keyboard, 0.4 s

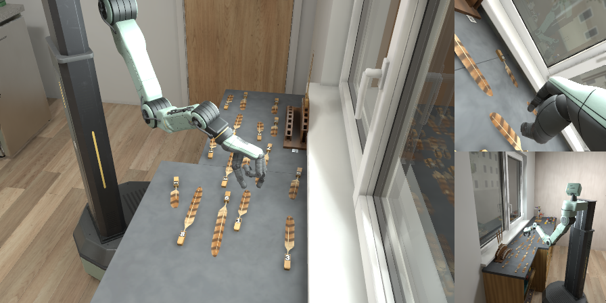R 82 807 985, 10 91 -40, 98 -15 -10, 15, tips 19 32 148, 20 81 150, 8 52 90, -13 49 80. Base. Camera 1643, 0 57 82, 100 -1 0

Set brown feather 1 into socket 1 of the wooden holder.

> a35 f28 s82 i6 e9 j5 x1
